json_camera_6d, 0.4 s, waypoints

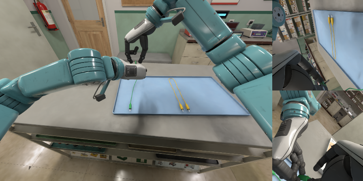R -2 -125 375, 0 71 70, -100 0 0, 10, tips 15 29 124, 15 65 126, 6 43 74. L -2 -79 398, 0 -23 97, -100 -1 0, 1, tips 16 -34 125, 16 -56 126, 7 -44 63. Base. Head 0 43. Camera 391, 0 -73 -68
{"right": {"position": [-0.002, -0.125, 0.375], "rotation": [-0.001, 0.702, -0.712, -1.000, -0.003, -0.001], "gripper": 0.010, "thumb": [0.015, 0.029, 0.124], "index": [0.015, 0.065, 0.126], "middle": [0.006, 0.043, 0.074]}, "left": {"position": [-0.002, -0.079, 0.398], "rotation": [-0.004, 0.973, 0.229, -1.000, -0.005, 0.003], "gripper": 0.001, "thumb": [0.016, -0.034, 0.125], "index": [0.016, -0.056, 0.126], "middle": [0.007, -0.044, 0.063]}, "base": [0.000, 0.000, 0.000], "head": [0.001, 0.751]}

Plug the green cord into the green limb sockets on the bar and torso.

{"right": {"position": [-0.003, -0.102, 0.399], "rotation": [-0.022, 0.679, -0.734, -0.999, -0.032, 0.000], "gripper": 0.010, "thumb": [0.015, 0.029, 0.124], "index": [0.015, 0.065, 0.126], "middle": [0.006, 0.044, 0.074]}, "left": {"position": [-0.002, -0.079, 0.398], "rotation": [-0.004, 0.973, 0.229, -1.000, -0.005, 0.003], "gripper": 0.000, "thumb": [0.017, -0.046, 0.121], "index": [0.018, -0.044, 0.122], "middle": [0.006, -0.044, 0.063]}, "base": [0.000, 0.000, 0.000], "head": [0.003, 0.749]}
